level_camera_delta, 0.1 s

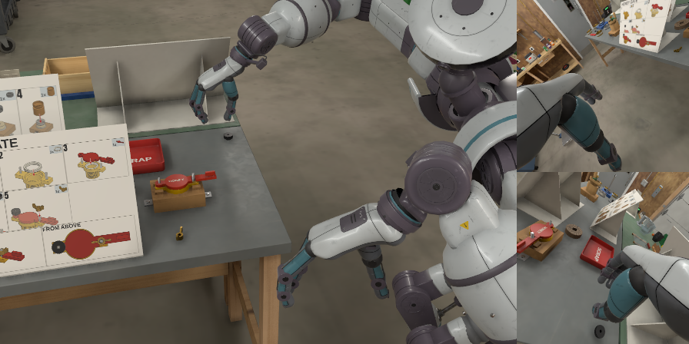R -117 807 1516, -3 100 0, -99 -3 -13, 44, tips 22 26 153, 33 90 155, 9 90 154. L 120 659 676, 0 100 0, 100 0 1, 119, tips 21 14 152, 30 -130 154, 6 -130 154. Base. Camera 925, 0 55 83, 100 0 0

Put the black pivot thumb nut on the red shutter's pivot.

R508517543499471501495t500504499i500494499m500494499 L500500500500500500500 B500500500
